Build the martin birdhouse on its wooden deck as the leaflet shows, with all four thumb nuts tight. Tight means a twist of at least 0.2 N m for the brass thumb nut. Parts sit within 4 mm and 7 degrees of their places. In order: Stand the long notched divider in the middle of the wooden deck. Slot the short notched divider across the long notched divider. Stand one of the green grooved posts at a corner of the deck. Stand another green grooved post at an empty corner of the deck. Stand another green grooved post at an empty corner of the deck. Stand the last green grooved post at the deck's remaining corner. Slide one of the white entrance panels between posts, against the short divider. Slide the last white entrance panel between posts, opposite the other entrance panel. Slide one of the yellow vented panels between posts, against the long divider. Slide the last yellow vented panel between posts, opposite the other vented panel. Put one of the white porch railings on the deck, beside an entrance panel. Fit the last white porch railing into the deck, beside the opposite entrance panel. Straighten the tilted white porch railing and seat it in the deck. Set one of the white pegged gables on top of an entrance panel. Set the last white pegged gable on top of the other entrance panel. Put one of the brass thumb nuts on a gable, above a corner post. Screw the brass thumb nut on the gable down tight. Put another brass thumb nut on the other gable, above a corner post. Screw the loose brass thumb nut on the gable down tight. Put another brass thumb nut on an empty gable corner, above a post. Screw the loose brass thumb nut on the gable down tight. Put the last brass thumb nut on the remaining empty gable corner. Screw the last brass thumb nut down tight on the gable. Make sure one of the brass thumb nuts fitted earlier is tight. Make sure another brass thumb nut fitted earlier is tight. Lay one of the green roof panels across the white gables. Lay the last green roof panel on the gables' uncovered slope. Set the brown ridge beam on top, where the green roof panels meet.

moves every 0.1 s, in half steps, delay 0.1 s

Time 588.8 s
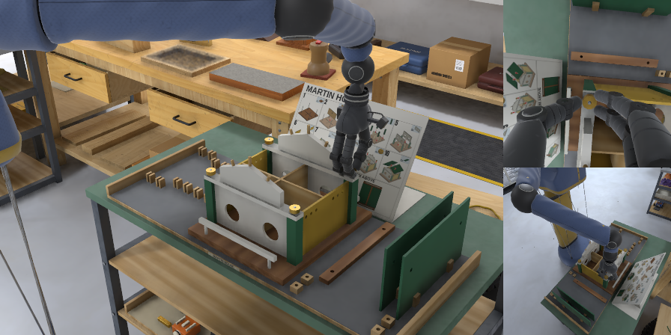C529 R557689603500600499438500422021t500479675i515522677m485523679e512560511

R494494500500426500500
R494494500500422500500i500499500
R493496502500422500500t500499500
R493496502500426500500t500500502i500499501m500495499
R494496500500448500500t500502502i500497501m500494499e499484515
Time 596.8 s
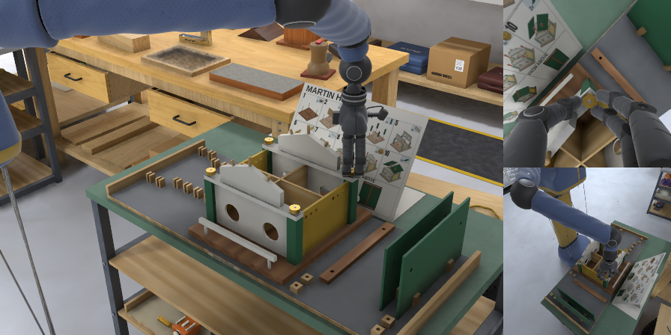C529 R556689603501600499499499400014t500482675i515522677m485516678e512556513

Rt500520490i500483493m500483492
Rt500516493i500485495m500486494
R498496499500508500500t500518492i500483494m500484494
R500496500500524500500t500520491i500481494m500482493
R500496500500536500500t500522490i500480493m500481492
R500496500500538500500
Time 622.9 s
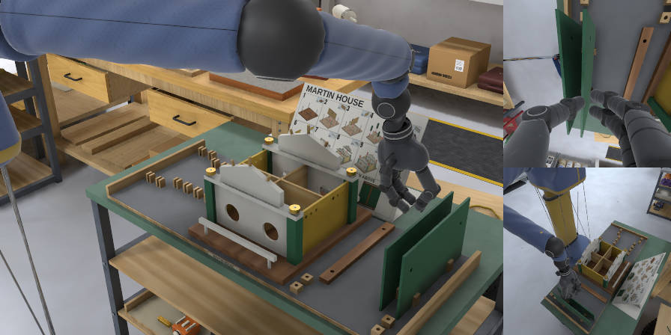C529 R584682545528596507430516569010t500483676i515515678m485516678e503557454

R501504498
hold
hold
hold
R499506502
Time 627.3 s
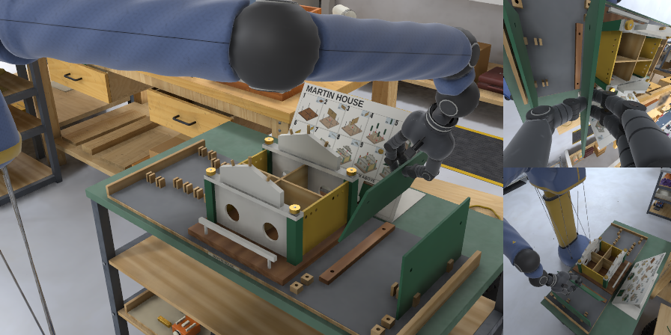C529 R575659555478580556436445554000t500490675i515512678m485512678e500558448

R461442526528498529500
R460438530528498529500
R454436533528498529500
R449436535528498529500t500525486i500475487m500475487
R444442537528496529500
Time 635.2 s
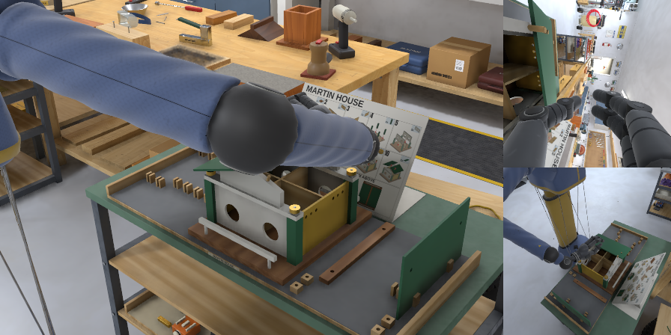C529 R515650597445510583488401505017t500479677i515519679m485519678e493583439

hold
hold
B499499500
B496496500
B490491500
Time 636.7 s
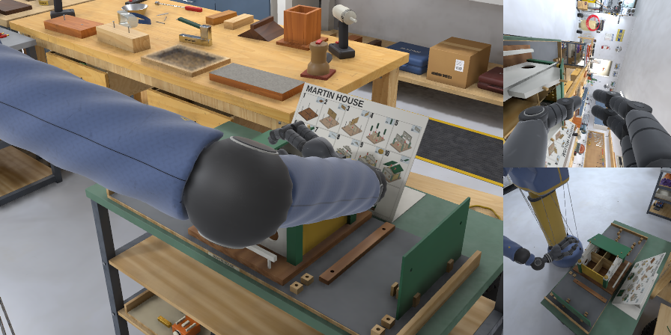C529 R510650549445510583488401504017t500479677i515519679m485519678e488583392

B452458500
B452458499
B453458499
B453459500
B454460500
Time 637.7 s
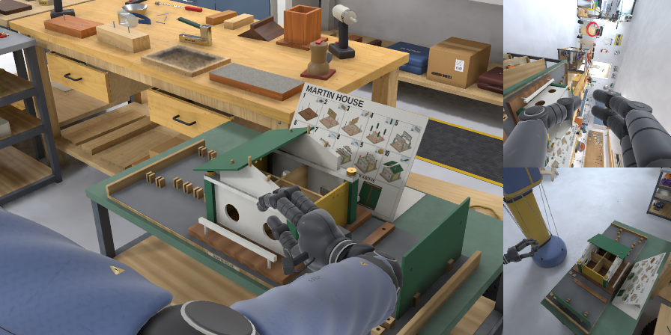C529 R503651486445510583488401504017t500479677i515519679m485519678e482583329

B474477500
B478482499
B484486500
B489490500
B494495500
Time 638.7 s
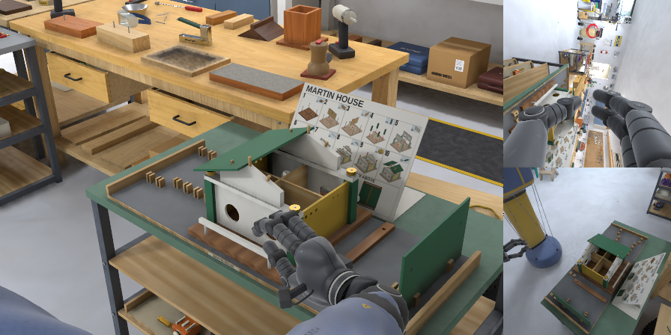C529 R501651471445510583488401504017t500479677i515519679m485519678e480583314

R496496499
hold
hold
hold
hold
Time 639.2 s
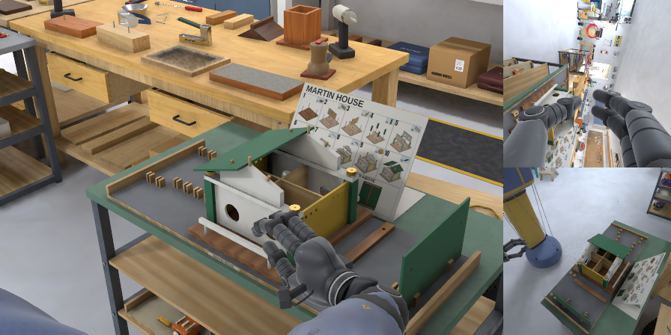C529 R501650471445510583488401504017t500479677i515519679m485519678e480583314

hold
R496484499
R497472501499502502500
R508470507499508508500
R519480511500514517500
R526498516499520525500
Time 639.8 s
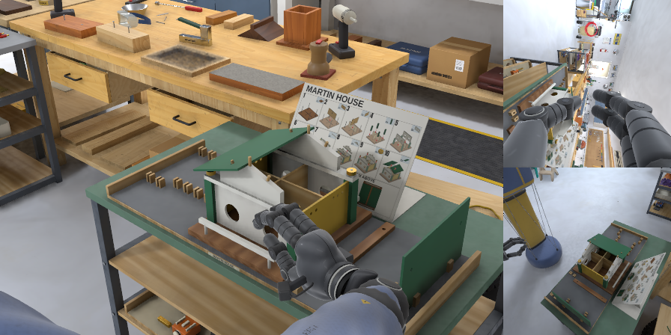C529 R503646472448508585493400505017t500479677i515519679m485519678e479584312

R529512519498524529500
R531520520500524530500
R530520517500526530500
R530520517500526530500
R529520519500526530500
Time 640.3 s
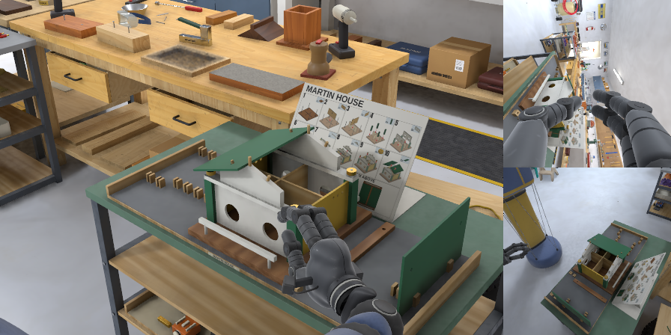C529 R513650477466498594521402505017t500479677i515519679m485519678e476594312

R531522520498526529500
R531520520498526529500
R529520519500526530500
R529520519500526530500
R531520520498526529500e496528511
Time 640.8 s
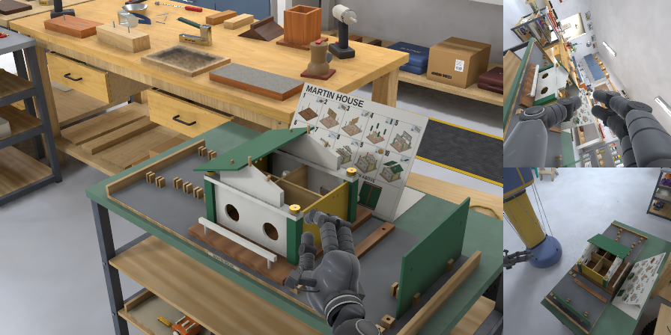C529 R523656482490493599549413499017t500479677i515519679m485519678e474603314

R529520521498526529500
R529518521498526529500
R529520521498528529500
R531520520498528529500
R531520521498526529500
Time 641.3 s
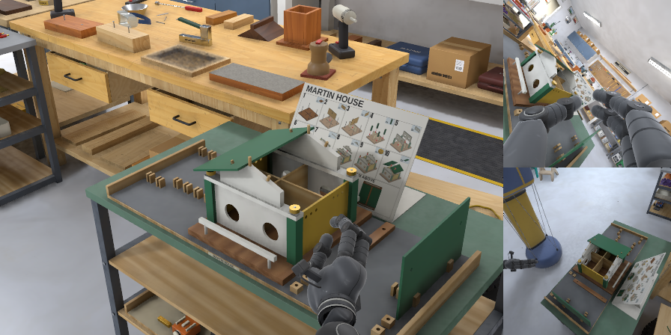C529 R533663488515495599569429486017t500479677i515519679m485519678e473610317

R531518521498526529500
R529518521498526529500
R529518521498526529500
R531518521497526531500e505516523
R531518521497526531500
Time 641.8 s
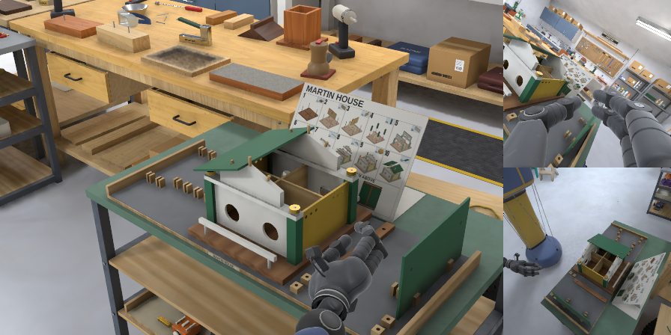C529 R543669493537504593581451470017t500479677i515519679m485519678e473616322

R531516521496524528500
R531516520496524528500
R532516522498526529500
R530518523498526529500
R531516521496526528500
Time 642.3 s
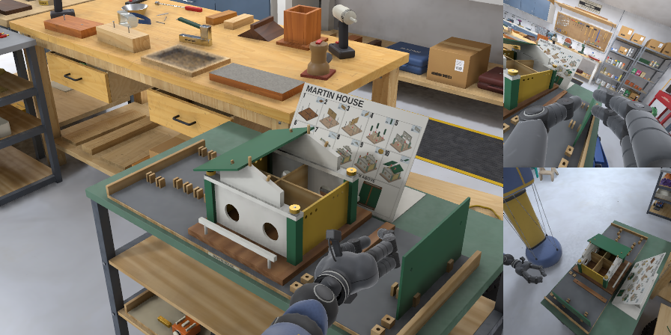C529 R553675499554518582583474451017t500479677i515519679m485519678e474621330

R531518521496524530500e511510542
R533518520497524531500e512510545
R531522520498524529500e510516548
R527536518497522527500e505522551
R517558512497514516500e498530546
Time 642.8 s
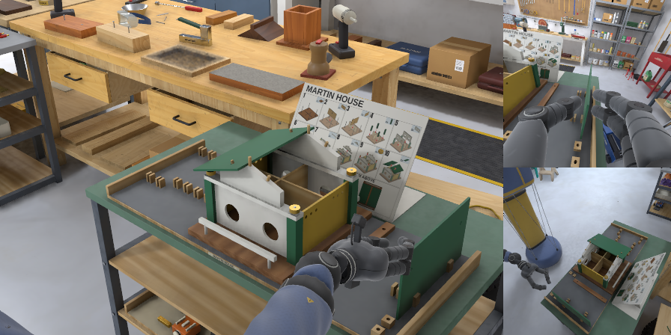C529 R562683505563536569575496434017t500479677i515519679m485519678e476625341

R502584505498506506500e489538536
R498600499e482546534
R496598499e481546536
R496586499e482540532
R496566501e486534529
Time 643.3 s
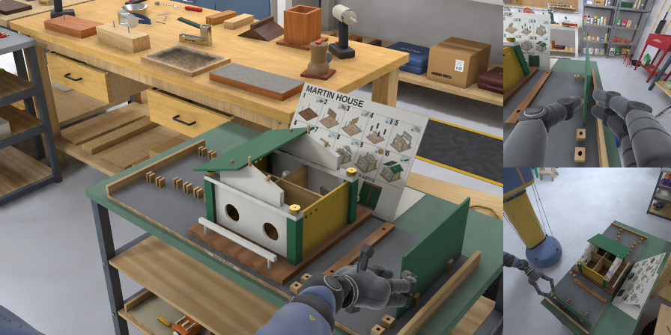C529 R564708506564540565572499431017t500479677i515519679m485519678e472636350

R496540501e491522520
R496522499
R496508499
R496504499
hold
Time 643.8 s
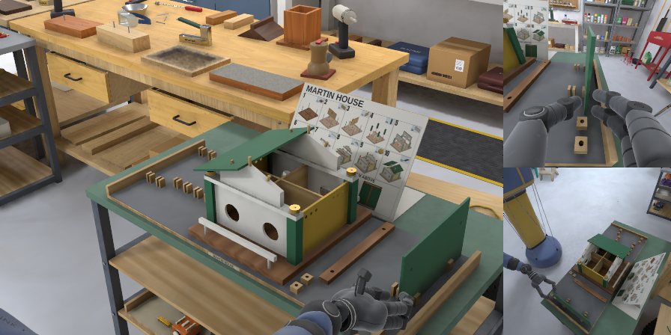C529 R564717506564540565572499430017t500479677i515519679m485519678e471639352

hold
R497496501
hold
R497496501
R502500507
R510506514
R517510523e491522537
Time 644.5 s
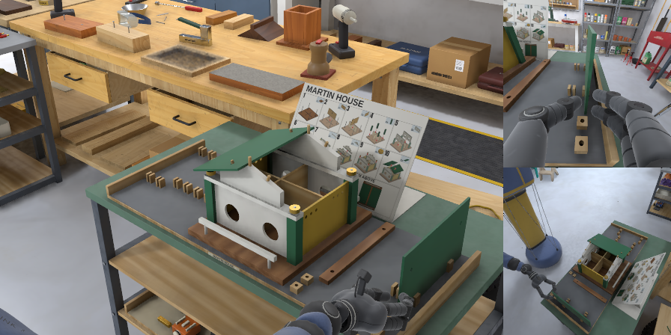C529 R565718507564540565572499430017t500479677i515519679m485519678e471640355

R524512528e484532545
R519512524
R514506515500502500500
R506498508
hold
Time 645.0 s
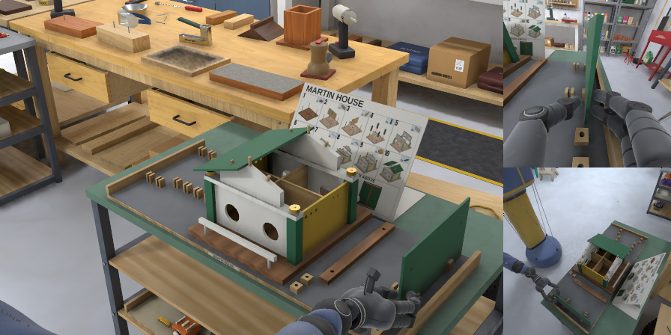C529 R570721513564540565572499430017t500479677i515519679m485519678e468645363

hold
Rt500505500i500494500m500494500
hold
Rt500505500i500494500m500494500
Rt500505500i500494499m500494499
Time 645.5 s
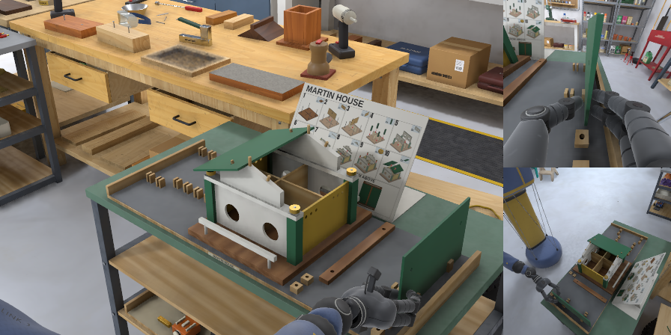C529 R570721513564540565571499430008t500483677i515514679m485514679e468645363

Rt500505500i500494499m500494499
Rt500505500i500499499m500499499
Rt500505498i500495498m500495498
Rt500516492i500486494m500486494
Rt500526485i500476489m500476489
Rt500529482i500474487m500474487
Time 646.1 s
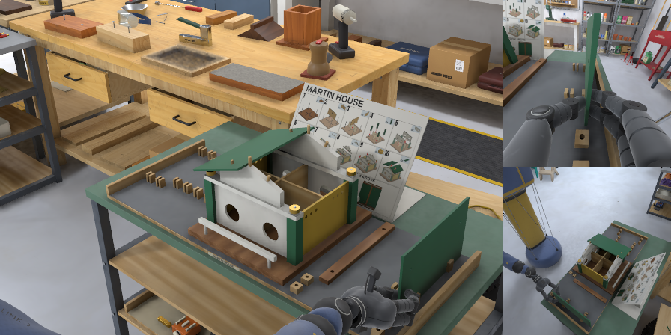C529 R571721513564540565571499430000t500489676i515511678m485511678e468645363

Rt500529483m500474487
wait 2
Re492512506
Re478528507
Re468540508
R497494501e464544511
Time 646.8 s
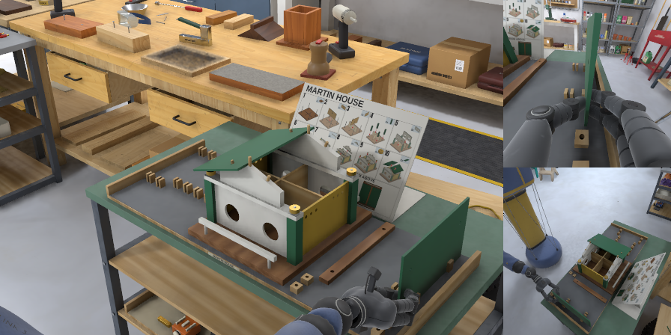C529 R570721513564540565571499430000t500489676i515511678m485511678e464650363

Re463544514
Re462544516
Re461542520
Re460542522
Re459540526
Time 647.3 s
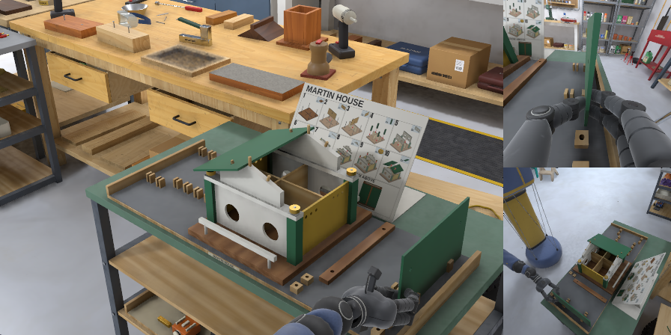C529 R571721513564541565571499430000t500489676i515511678m485511678e454661366

R497496501e458540528
Re459538532
Re458538534
Re459534537
R498496499e459532538
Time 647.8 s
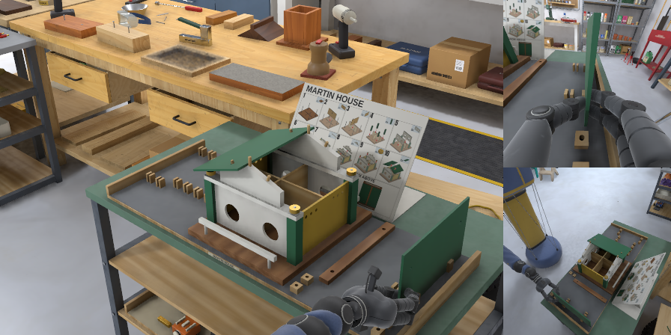C529 R570721513564541565571499430000t500489676i515511678m485511678e442672373

Re459530543
Re460528545
Re462526548
Re463522550
R498494499e464520553
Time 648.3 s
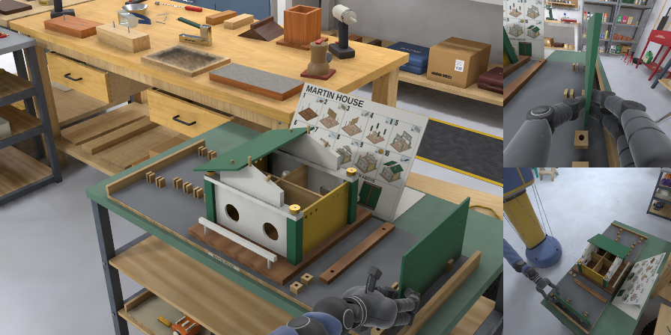C529 R570721513564540565572499430000t500489676i515511678m485511678e430680384

Re465518556
Re467514556
R500496500e469510557
Re470508559
Re472506562
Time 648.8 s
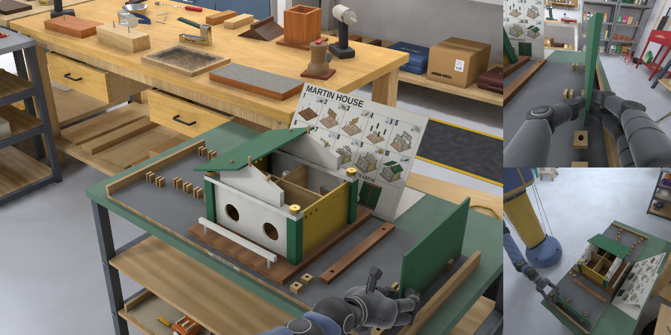C529 R570721513564540565572499430000t500489676i515511678m485510678e419685398

Re473502563
R499494497e476498562
Re478496562
Re480492563
R499496497e482490564
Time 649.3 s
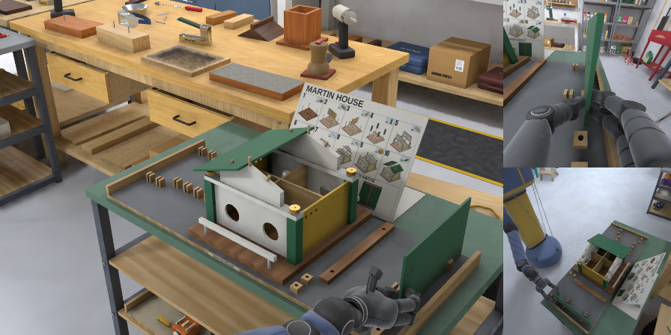C529 R570721513564540566572500430000t500489676i515511678m485510678e411685415

Re485488565
Re488486564
R499496497e489482562
Re491478561
R499496496e494476559
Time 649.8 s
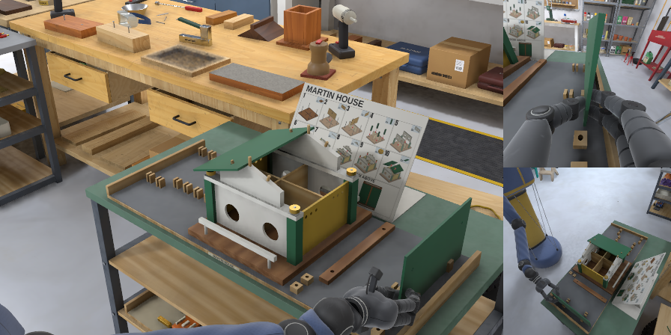C529 R570721513564540566572500431000t500488676i515510678m485510678e405681433

Re496474558
Re499472557
R501496496e501470556
Re504468554
R500496494e505466553
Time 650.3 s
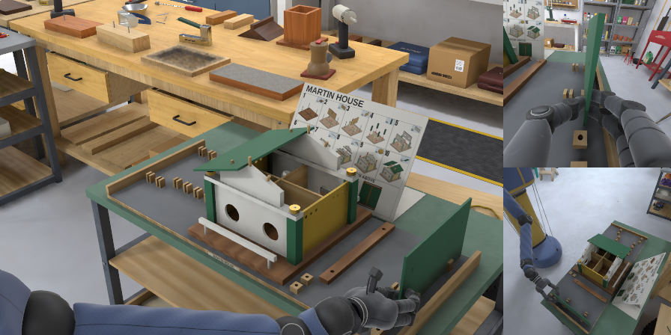C529 R570721513564540566572500431000t500488676i515510678m485510678e403674449

R498486493495502502500e502474541
R495472490491502507500e497492514
R490442486485502514500e495510490
R488410481476502521500e503508486
R488388485469500527500e526498486
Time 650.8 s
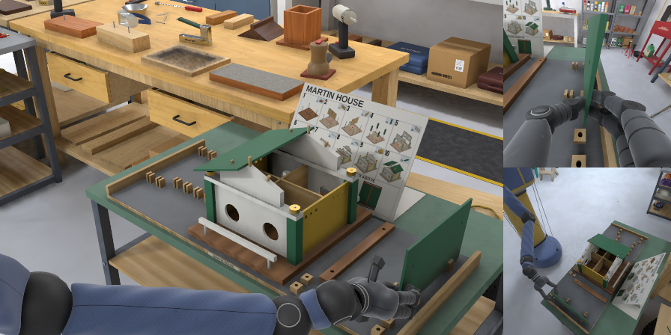C529 R569712511559553560572499430000t500488676i515511678m485510678e401672453

R492382493466500530500e560496468
R493386502465500532500e595492447
R502392511465500532500
R512402519465500534500
R519412524465500534500
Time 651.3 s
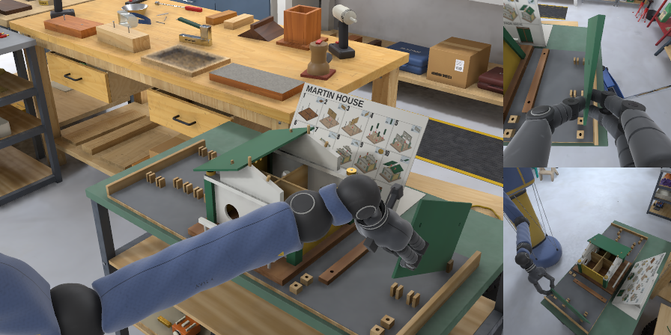C529 R569684511539584538572497431000t500488676i515510678m485510678e426667441

R524420528468500531500
R525428530470500530500
R524428528474500527500
R517410517481500519500
R507400509491500507500
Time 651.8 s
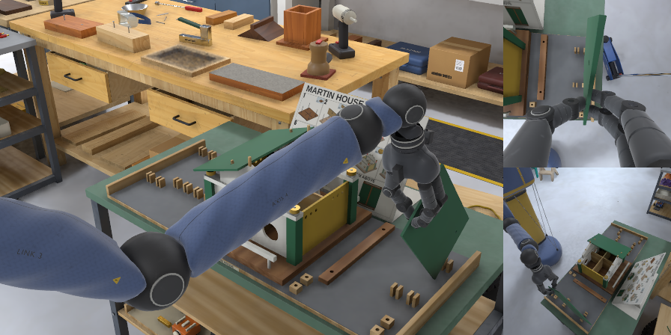C529 R575665518517598513573496431000t500488676i515511678m485510677e457638443

R495418507495496490500
R482450508496490475500
R473480510496488464500
R470496513496488458500
R469504516496486456500
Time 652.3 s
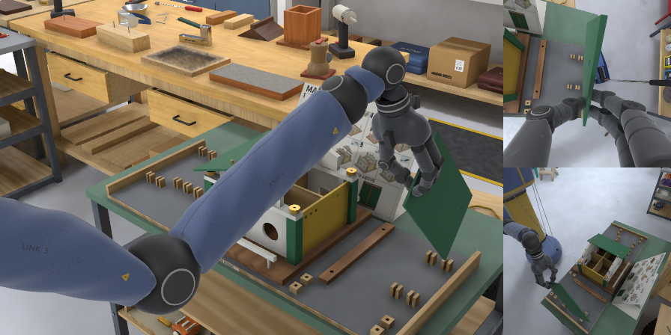C529 R571653521543590510574472439000t500488676i515511678m485510678e456645433

R467504516496484456500
R464504517496484456500e497546408
R464506517497486454500e512528396
R462508516497484454500e526508397
R461508520496484456500
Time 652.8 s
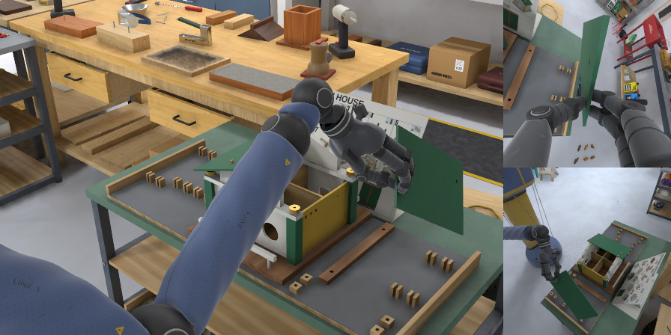C529 R564655525572568513564442450000t500489676i515511678m485510678e459654407

R460508522498484457500e543470420
R458510521498484457500e540464442
R454512522498484459500e532466469
R451512523496486456500e519476494
R446514527496486456500e505490517
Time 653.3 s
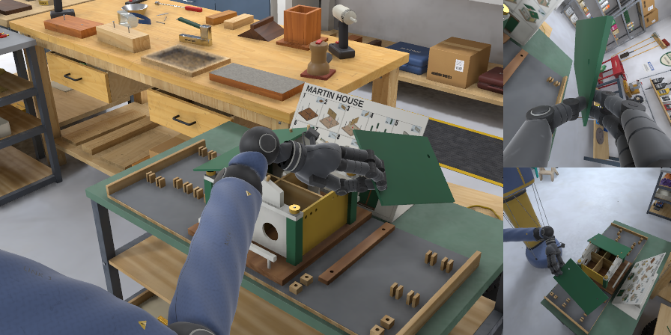C529 R553658532591536523542418460000t500489675i515511678m485511678e471643393

R440518532496486456500e498498529
R427518538496488456500e490506545
R414520544496488456500e477518558
R405522551498490465500e456540565
R401520556499494474500e421576561
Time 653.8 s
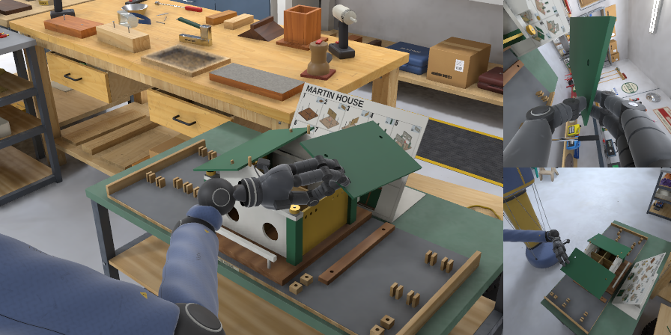C529 R532663543594502534513406468000t500489675i515511678m485512679e466646404

R398522559500496483500m500472486e389602556
R405524553500498489500e376604549
R429528538e397580538
R456532523e425552526
R480526510503500497500t500527485m500471485e452532515
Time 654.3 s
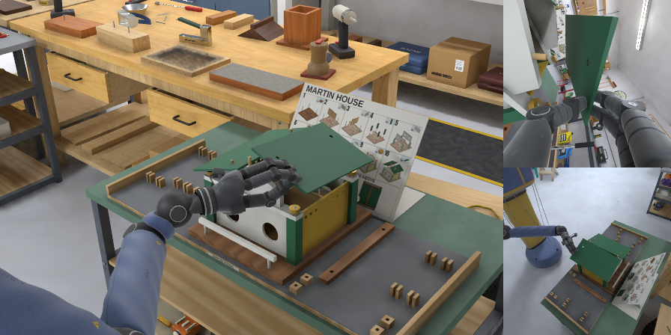C529 R512671555593495536507405469000t500490675i515511678m485512679e439669415

R492518504e470520506
R498510499e478516501
R496502501e480512502
R496498501
hold
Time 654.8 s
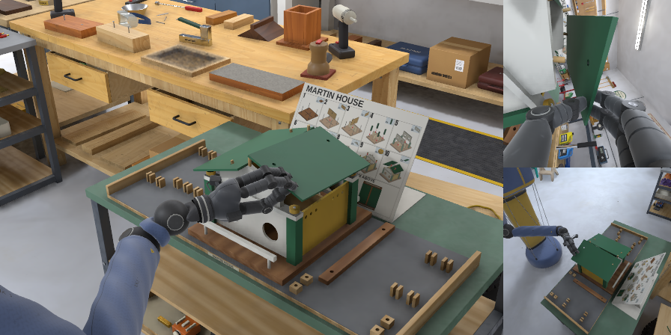C529 R511674555593494536506405468000t500490675i515511678m485512679e433673415

hold
hold
hold
hold
R496496499
hold
Rt500526486m500471484
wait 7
R494496500506502500500
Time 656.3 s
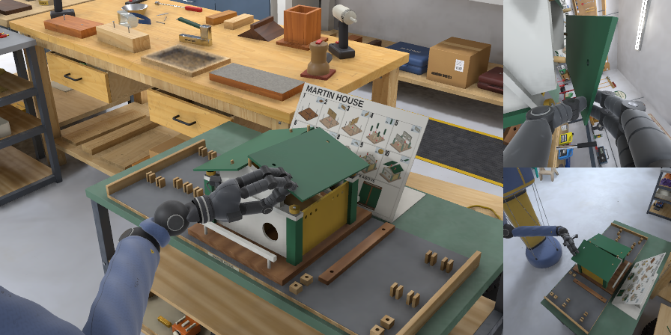C529 R511675555593494536506405469000t500489675i515511678m485512679e434673415

R492498499510504501500m500470483
R491498501508504501500e480510514
R494498500506502500500e478512509
hold
hold
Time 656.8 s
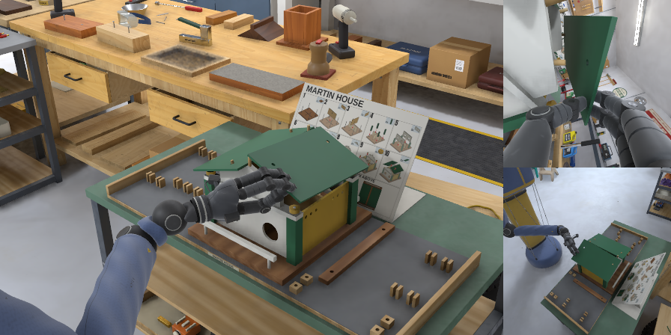C529 R510675556594494534507407463000t500489675i515510678m485512679e429675417

hold
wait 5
R496500499506502496500
R496504501506502494500
R493506502
R495506502
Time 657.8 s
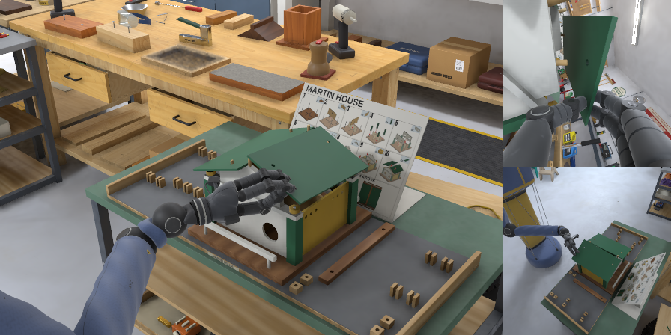C529 R510676556594491533505408462000t500489675i515510678m485512679e428675418

R495508502503500499500t500525487i500475487m500469482
R493508502
R492508504
R492510504
R492512504
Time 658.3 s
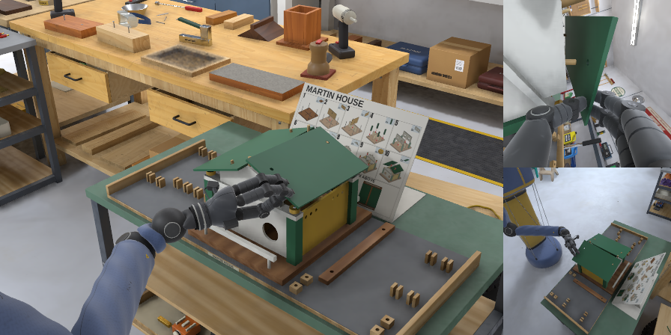C529 R509680557594491533505408461000t500489675i515511678m485512679e426676420

R492512504
R492510504
R493508502
R493508502
R493508502
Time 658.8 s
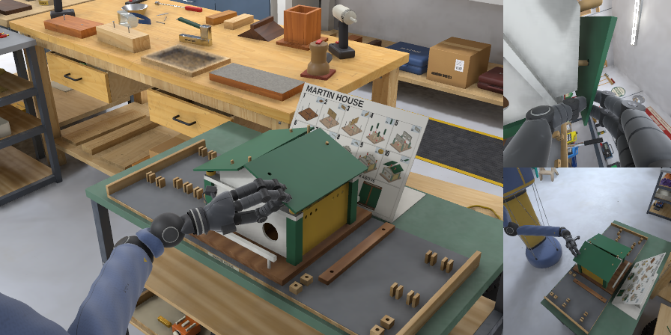C529 R508683558594491533505408461000t500489675i515511678m485511678e424677421

R493508502
R495506502
R496502501
hold
hold
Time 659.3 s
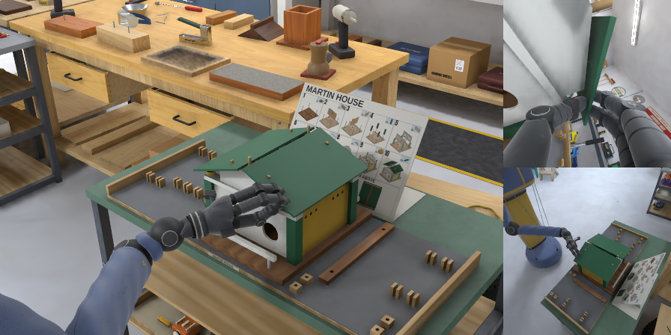C529 R507686558594491533505408461000t500489675i515511678m485511678e423677422

R496500501
R495504502
R496502501
hold
hold
R498494499i500473486
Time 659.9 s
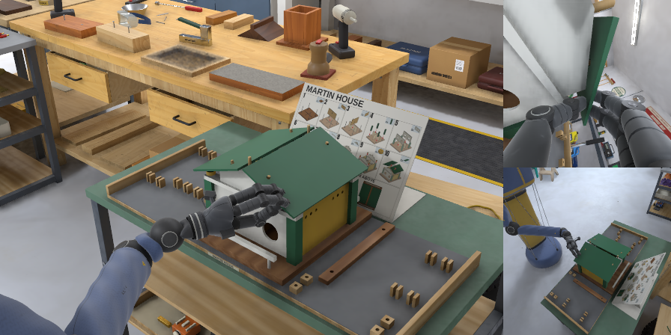C529 R507686558594491533505408461000t500489675i515511678m485511678e422677422

R499486497e511494498
R502478494
R504474495
R502476494
R504476495
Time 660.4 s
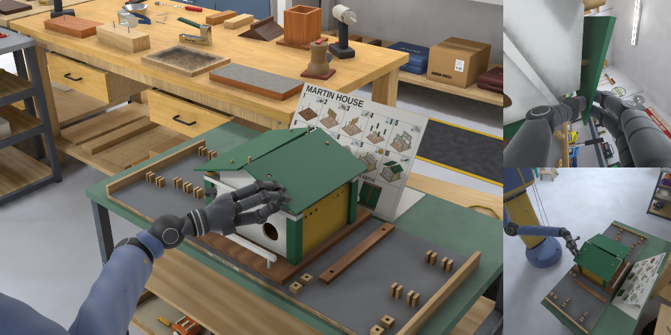C529 R508683557594491533505408461000t500489675i515510678m485511678e425676420

R504476495
R504474495
R504476495
R501476496
R501478496
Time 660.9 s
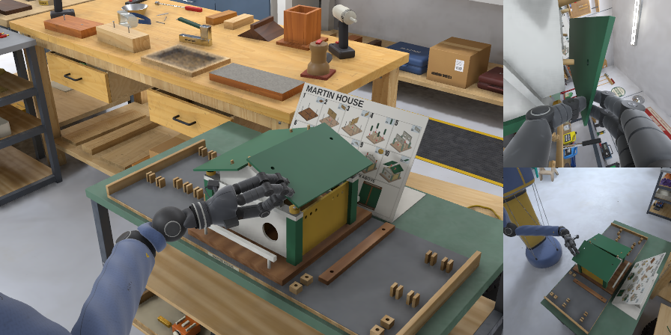C529 R510677556594491533505408461000t500489675i515510678m485511678e427676418

R501480496
R501484498e510494501
R498490499
R498494499
hold
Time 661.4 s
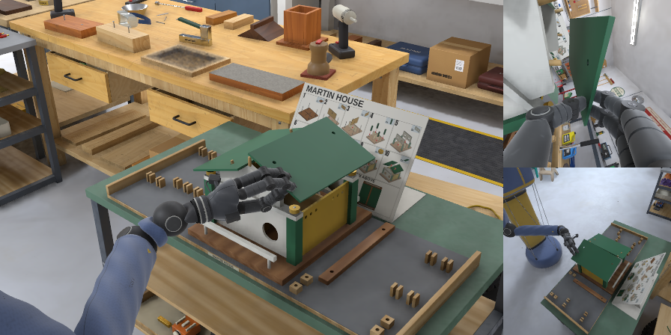C529 R511674555594491533505408461000t500489675i515510678m485511678e429675418

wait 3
Rt500525488i500474486m500469482
hold
hold
R496498501497496501500
R496498501494494504500
R498498499496494505500
R496496501497496503500
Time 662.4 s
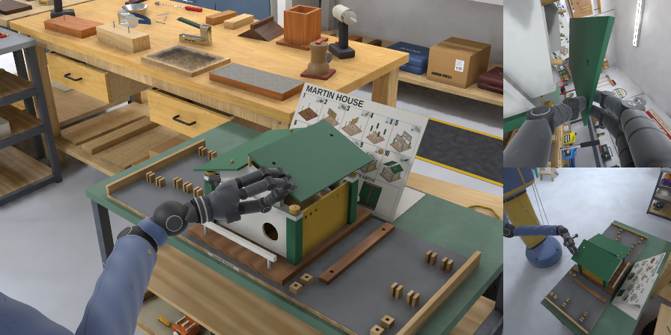C529 R510674555593495536508407464000t500489676i515510678m485511678e431675414

hold
R496496501500498500500
hold
R498496499
hold
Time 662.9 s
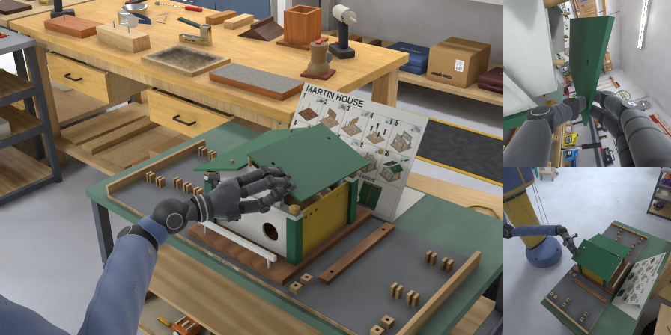C529 R510674555593497538511407466000t500489676i515510678m485511678e431675413

hold
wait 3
R496502501
R495506502
R493508502
R493506502
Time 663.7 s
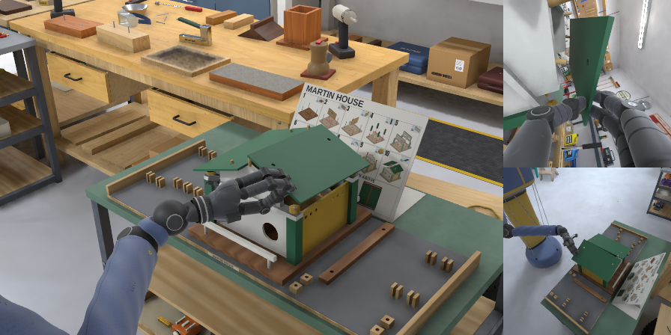C529 R510676556593497538510407466000t500489676i515510678m485511678e431675414

R495508502
R495508502
R492510504
R492512504
R490512503e498498506
